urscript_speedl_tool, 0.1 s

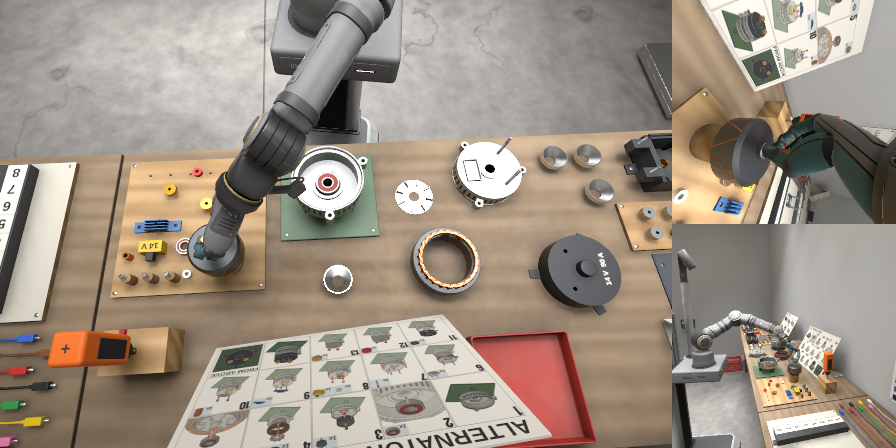R -200 539 173, -59 79 17, -26 1 -97, 0, tips 24 36 102, 21 54 106, 4 43 103. Base. Camera 674, 1 94 35, 100 -1 0

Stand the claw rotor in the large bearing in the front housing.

speedl(in_tool([0.016, -0.003, 0.022, 0.00, 0.00, 0.00]), a=5)
rq_move(255)
set_thumb([0.000, 0.000, 0.000])
set_index([0.000, 0.000, 0.000])
set_middle([0.000, 0.000, 0.000])
set_base([0.000, 0.000, 0.00])
